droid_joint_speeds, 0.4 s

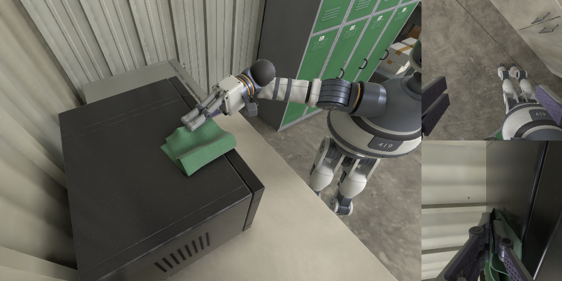R joints 152 99 80 114 -137 -74 131, 378 -604 297, 79 -58 -18, -14 11 -98, 2. L joints 170 29 46 79 -35 -105 33, 338 221 272, 0 0 -100, 0 -100 0, 120. Torso joints 436. Camera 702 -455 662, -60 -20 -77, -28 96 -3

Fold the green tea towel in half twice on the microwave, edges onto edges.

[-0.02, -0.04, -0.03, -0.07, -0.01, 0.05, 0.02, 1.00, 0.00, 0.00, 0.00, 0.00, 0.00, 0.00, 0.00, 0.00, 0.000]
